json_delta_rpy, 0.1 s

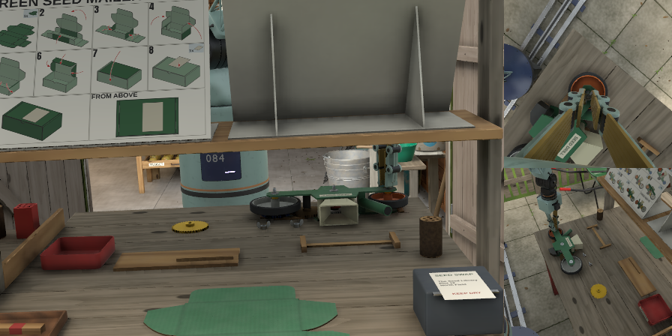R 570 450 940, 0 0 -100, 86 50 0, 15. Camera 2398 171 1363, -98 -3 -21, -2 100 -5

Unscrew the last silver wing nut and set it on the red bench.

{"arm": {"position": {"x": 0.1, "y": -0.8, "z": 0.1}, "rotation": {"roll": 0.0, "pitch": 0.1, "yaw": 9.0}, "grip": 0.01}}
